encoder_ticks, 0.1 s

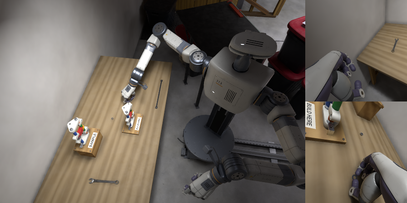R joints 77 103 -105 113 58 -30 35, 402 -520 -4, 0 0 -100, 99 -12 0, 3, tips 18 33 106, 18 58 108, 7 44 69, -10 41 62, -21 40 56. L joints 94 46 -75 96 77 -67 57, 632 138 278, 2 -36 -93, -100 4 -4, 14, tips 17 -26 107, 17 -68 108, 6 -43 74, -10 -40 66, -22 -39 60. Torso joints 608. Base. Camera 840 169 1157, -39 -40 -83, -68 73 -4
2919,3218,859,3335,2711,1706,2451,3,18,33,106,18,58,108,7,44,69,-10,41,62,-21,40,56,3122,2567,1192,3143,2922,1281,2700,14,17,-26,107,17,-68,108,6,-43,74,-10,-40,66,-22,-39,60,608,0,0,2048

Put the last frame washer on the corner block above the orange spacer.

2919,3221,865,3338,2718,1700,2445,0,17,35,105,18,56,107,7,44,68,-10,41,61,-21,39,56,3122,2567,1192,3143,2922,1281,2700,14,17,-26,106,17,-68,108,6,-43,74,-10,-40,66,-21,-39,60,608,0,0,2048
